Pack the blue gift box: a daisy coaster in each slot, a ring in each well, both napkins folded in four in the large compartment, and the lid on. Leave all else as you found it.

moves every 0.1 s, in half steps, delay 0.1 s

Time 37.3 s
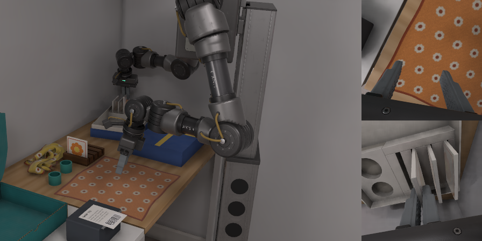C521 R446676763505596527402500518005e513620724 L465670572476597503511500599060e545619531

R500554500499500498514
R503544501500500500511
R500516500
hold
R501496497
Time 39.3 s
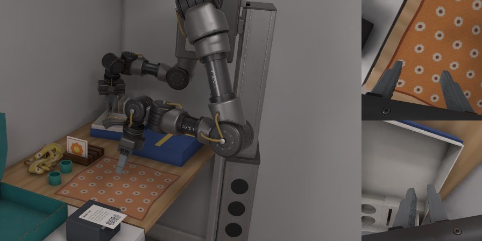C521 R433671711492597522407501463018e509625699 L465670572476597503511500599060e545619531

R472502389498466501500
R472500389498464501500
R472500389498464501500
R471502387499466503500
R472502389499466503500
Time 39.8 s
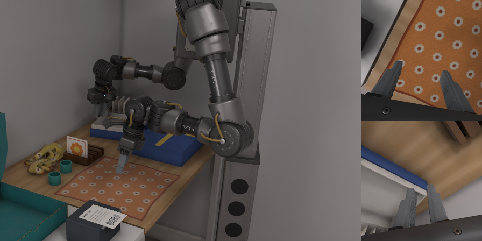C521 R426672682486597518423500436018e502624694 L465670572476597503511500599060e545619531

R474500388501466502500
R474500388501466502500
R471500387501466504500
R472500389501466504500
R472500391501466504500
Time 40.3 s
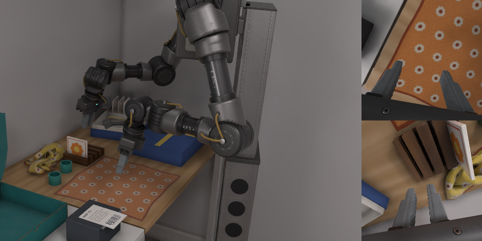C521 R419672654478597514445500416018e489619690 L465670572476597503511500599060e545619531

R476500402501470502500
R484500436501480502500
R491498469
R497498492498496501500
hold
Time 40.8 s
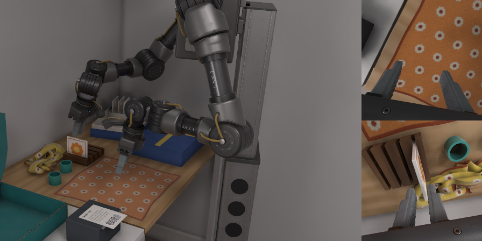C521 R414672637475596512461501408018e477611683 L464671572476597503511500599060e545619531

R501500502
hold
hold
R501512497
R502524499500502500500
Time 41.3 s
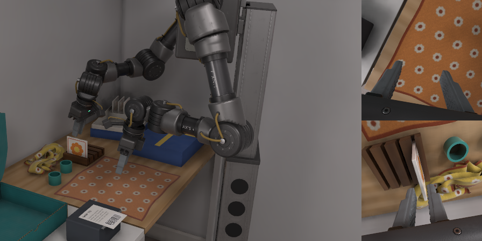C521 R414672637474596510462500408018e477611684 L465670572476597503511500599060e545619531

R503532501
R501534502
R500536500
R500534500
R500522500
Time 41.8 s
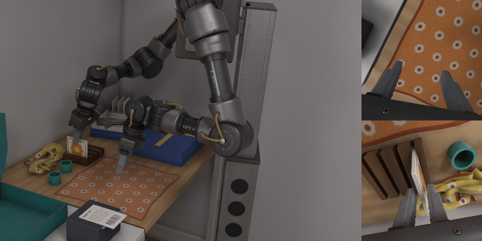C521 R414680637475596511461500408018e475610685 L465670572476597503511500599060e545619531

hold
hold
R500498500500500500482
hold
hold
hold
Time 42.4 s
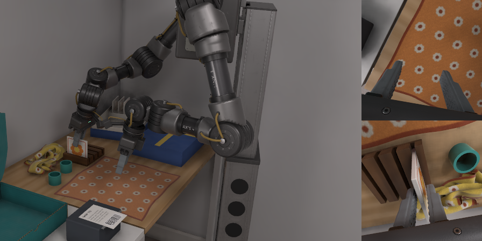C521 R414683637475596511461500408010e474610685 L465670572476597503511500599060e545619531

hold
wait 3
R500496500
R502474499
R502448499
R501436504
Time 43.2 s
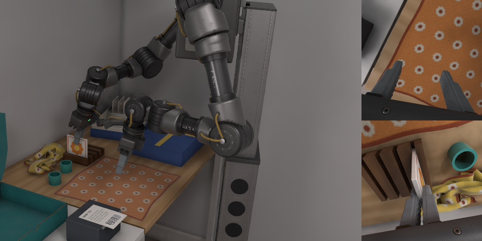C521 R414679637475596511461500408005e474610685 L464670572476597503511500599060e545619531

R505438513500502500500
R515456548500516500500
R526478586502532499500
R535494611502540499500
R536500615502540499500
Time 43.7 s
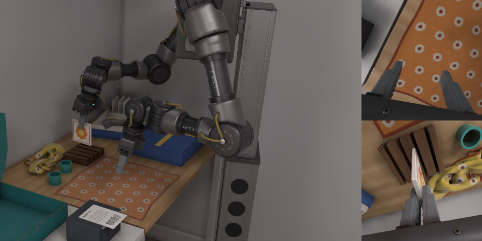C521 R418668648476596514449500414005e484616685 L464671572476597503511500599060e545619531

R538502614502540499500
R538500614502540499500
R538500614502540499500
R537500612502540499500
R537500612500540500500
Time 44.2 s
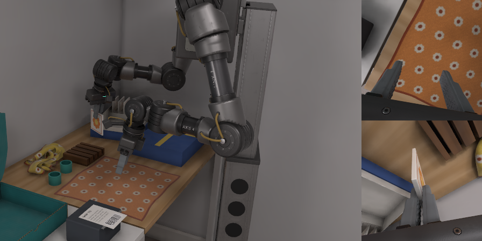C521 R427668677483596521422500437005e501623690 L465670572476597503511500599060e545619531

R537500612500538500500
R537500612502538499500
R536500608502540499500
R534500609502540499500
R537500610502538499500
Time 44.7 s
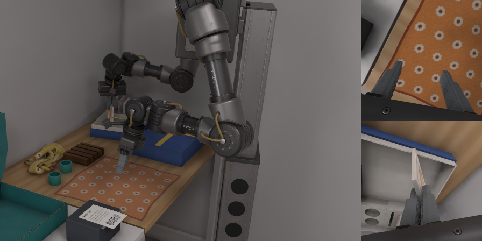C521 R437668705491596526405500467005e511626695 L465670572476597503511500599060e545619531

R537498610501538502500
R537498610501540502500
R536500608502540499500
R536500608502538499500
R534498609500534500500
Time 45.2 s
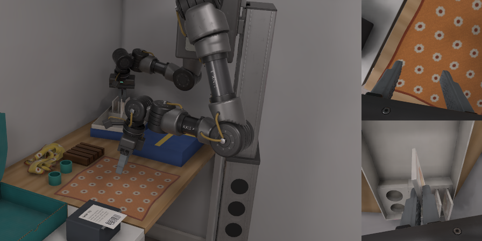C521 R445668730499596527400500498005e516626702 L465670572476597503511500599060e545619531

R532498610500528500500
R525498608502518499500
R521498601
R512498566
R504498530
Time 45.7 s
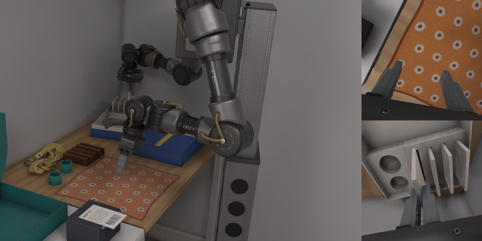C521 R453668760506596527402500518005e516624713 L465670572476597503511500599060e545619531

hold
R499498498
hold
hold
hold
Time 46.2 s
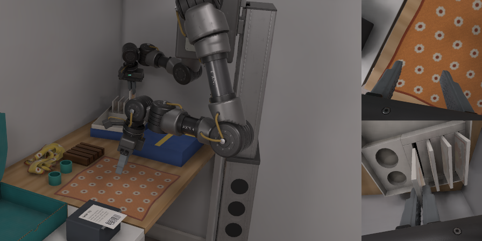C521 R453668761505596527402500518005e516623715 L465670572476597503511500599060e545619531

R500520500498498501500
R499538498
R502540499
R503528501
R502516499
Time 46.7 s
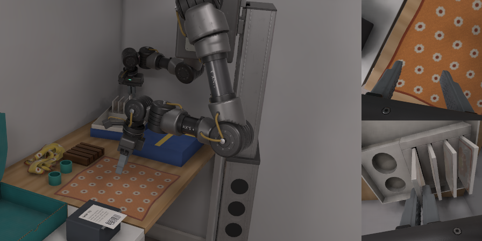C521 R454675761505596527402500517005e518623718 L465670572476597503511500599060e545619531

hold
hold
hold
hold
R498528501
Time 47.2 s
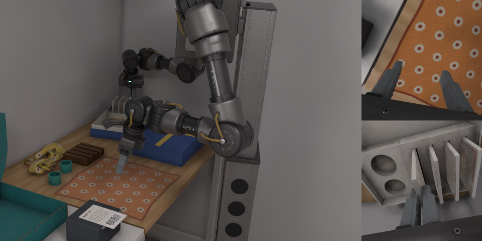C521 R454676761505596527402500517005e519622719 L465670572476597503511500599060e545619531

R498552501500500500514
R502544499500500500511
R502516499
hold
R499496498
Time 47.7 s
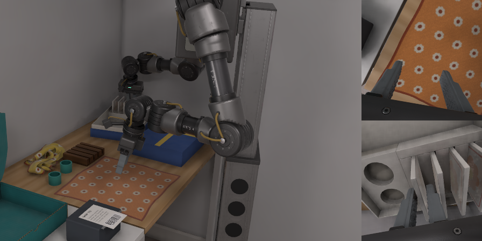C521 R454684761505596527402500517016e521621724 L465670572476597503511500599060e545619531

R499476498
R500456500
R499444498
R496446489499502503540
R480464456497516510540
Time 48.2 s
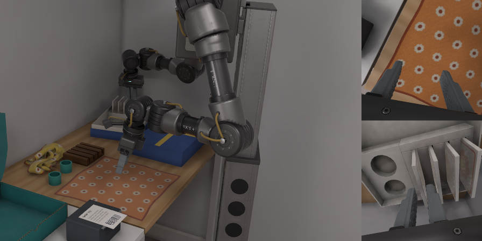C521 R454676761505596527401500517016e519622719 L465670572476597503511500599060e545619531

R468488420495530515540
R458504398494536519537
R455510395493536524500
R455510397496536525500
R457510396498536524500
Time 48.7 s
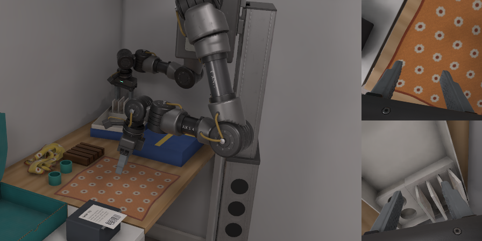C521 R445672742497597523409488539060e518625708 L464670572476597503511500599060e545619531

R458510398498536520500
R459510400498534518500
R456508399498534518500
R458510398498534518500
R456508399497534520500
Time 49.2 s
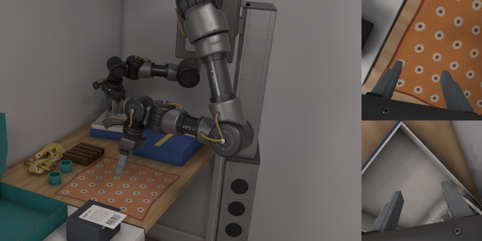C521 R433675713486596525432473568060e517625711 L465670572476597503511500599060e545619531

R456508399495532523500
R458508398493532524500
R458508398490532525500
R455508397487532528500
R455508397485532529500
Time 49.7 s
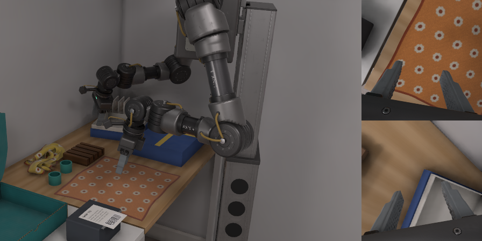C521 R422677688474593526461466585060e505621712 L465670572476597503511500599060e545619531

R455508395480532528500
R456508393476532528500
R456508393471532525500
R456506393467532522500
R456506393462532520500
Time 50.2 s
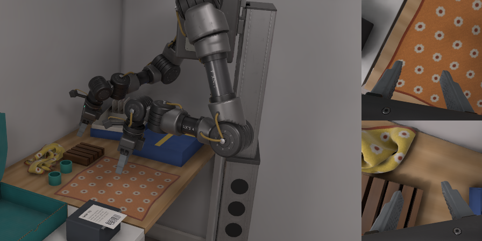C521 R410680661459590518495479598060e493619702 L465670572476597503511500599060e545619531

R460506399463530515500
R475504435474520509500
hold
hold
hold
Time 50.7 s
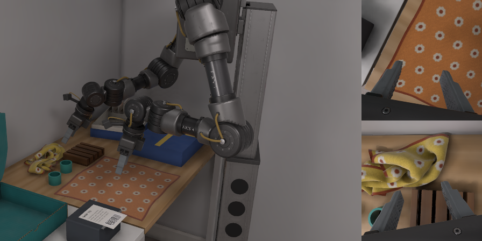C521 R403680644453588507514500599060e490619685 L464671572476597503511500599060e545619531

hold
hold
R499500498 B500500501
B500500509
B500500524
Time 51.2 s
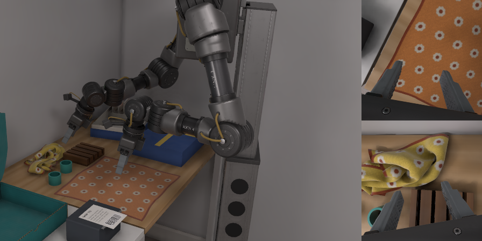C521 R403681644453588507513500599060e491619686 L465670572476597503511500599060e545619531

B500500541
R501500496 L501500497 B500500555
B500500564
B500500567
B499500566
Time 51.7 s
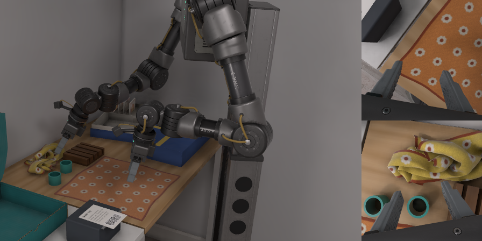C521 R401681621453588499497500600060e481619676 L474670560476597499495500600060e560619533

B499500559
B499500548
B499500534
R499500503 B499500517
hold
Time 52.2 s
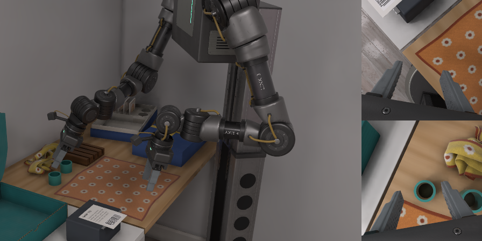C521 R404681593454588490477500597060e471619663 L488670548476597494475500597060e577619539

L499500503
R499500503
hold
hold
R501518502
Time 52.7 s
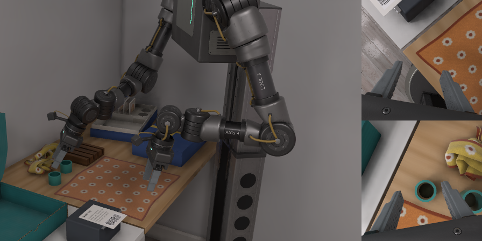C521 R405681593454588489477500597060e471619663 L488670548476597494474500597060e578619539

R499534504
R500544506
R499544503499502498500
R501548502
R500546500500500500470
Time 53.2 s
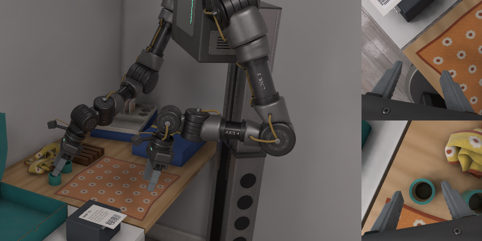C521 R404690594454588489477500597060e472619661 L488670548476597494474500597060e578619539

R501530502
hold
R501502502
hold
hold
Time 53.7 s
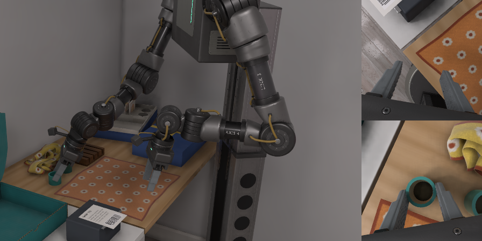C521 R404695594454588489477500597043e472619658 L488670548476597494474500597060e578619539

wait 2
R500496500
R500474500
R499448498
R500434500
R501430502498502501500
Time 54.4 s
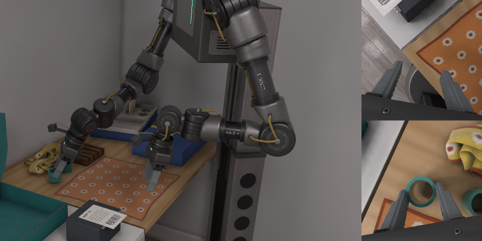C521 R404690594454588489477500597042e472619661 L488671548476597494474500597060e578619539

R502416506489512498500
R505406515478524493500
R517426549481532488500
R529458583488536485500
R537484606495536485500
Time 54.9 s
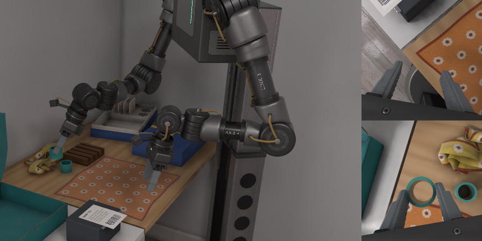C521 R406670598456589486491512599042e475622668 L488671548476597494474500597060e578619539

R539496611495534485500
R541502611497532486500
R541504611497530486500
R541504611499530485500
R542504613500532487500
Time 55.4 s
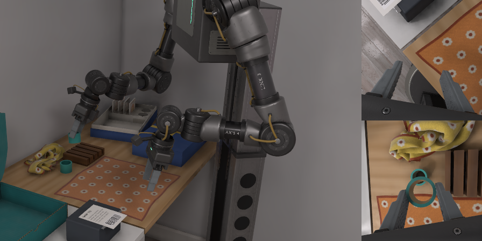C521 R416667625465593492521516597042e486626686 L488670548476597494474500597060e578619539

R542502613500532487500
R540502613500532487500
R542504613502532489500
R543504610504532488500
R542502613504532488500
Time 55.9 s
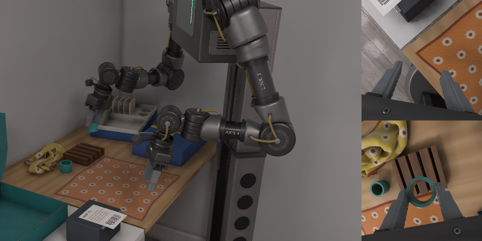C521 R427667653474597500548513587042e498625702 L488670548476597494474500597060e578619539

R541502611503532490500
R541502611506532492500
R542502613506532494500e553482547
R542502614509532497500e550478552
R542502613512532498500
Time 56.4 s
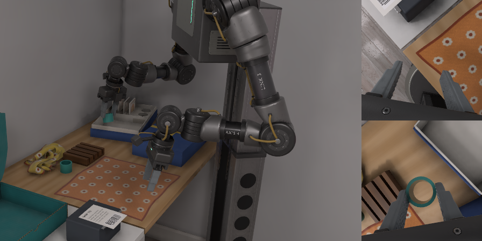C521 R438668681483598509571506570042e511622714 L488670548476597494474500597060e578619539

R540500613515532499500
R540500613513532500500
R542500613513532500500
R543500610513532500500
R542500613513532500500
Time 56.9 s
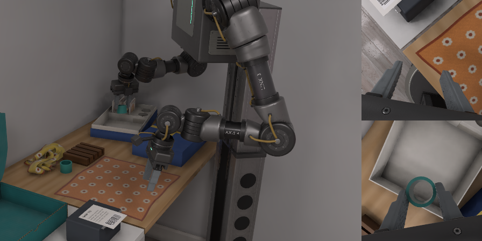C521 R449668710488597522588500548042e523615726 L488670548476597494474500597060e578619539

R541500611513532500500
R542500613513532500500
R542500613513532502500
R544502612511532502500
R543502610511532500500
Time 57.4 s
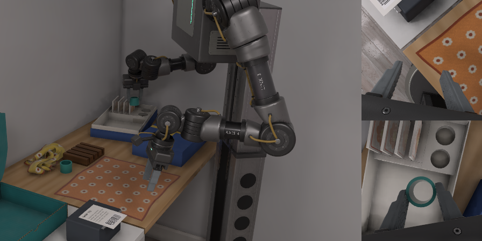C521 R459667738496594534598496522042e533612726 L488670548476597494474500597060e578619539

R542506608511534500500
R538516603513536500500
R528548575514534504500
R516574541515530505500
R508564512510520505500
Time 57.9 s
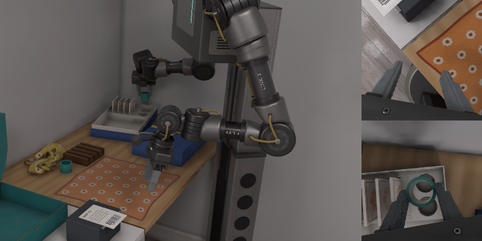C521 R469671764506590542600498492042e532618715 L488670548476597494474500597060e578619539

R503530501
R501510497502502499500
hold
R500502500500500500500
hold
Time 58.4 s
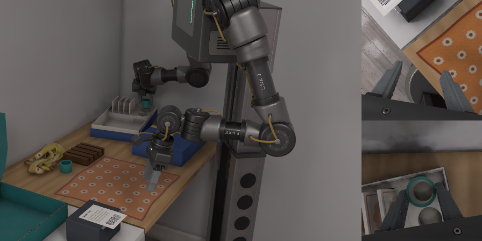C521 R471680765508588546598500482042e528622707 L488670548476597494474500597060e578619539

hold
R499516498
R499532498
R499536498
R500528500
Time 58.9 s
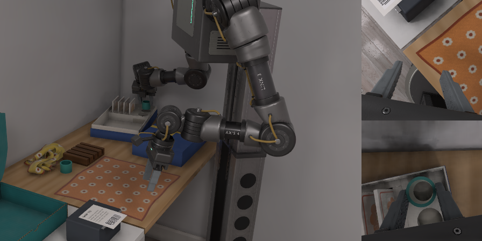C521 R470682765508588546598500483042e526624703 L488670548476597494474500597060e578619539

R500516500
hold
hold
R500506500
R500514500500500500515
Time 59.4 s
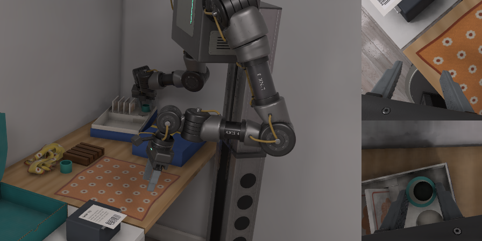C521 R470687765508588546599500483042e525625699 L488670548476597494474500597060e578619539

R499512498500500500510
hold
hold
R501496502
R501474502
